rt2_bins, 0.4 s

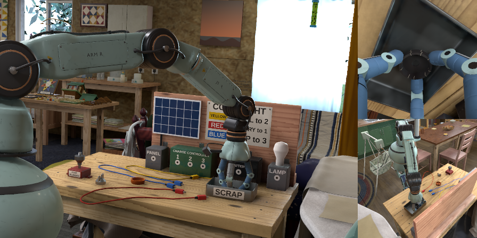R 595 -292 20, -1 -1 -100, 99 16 -1, 38, tips 0 -29 146, 22 12 145, -23 13 146. Base. Camera -693 -761 431, 88 45 -15, 47 -88 6

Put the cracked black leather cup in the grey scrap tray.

0 128 128 138 128 128 128 174 128 118 130 136 133 130 119 135 131 128 128 128
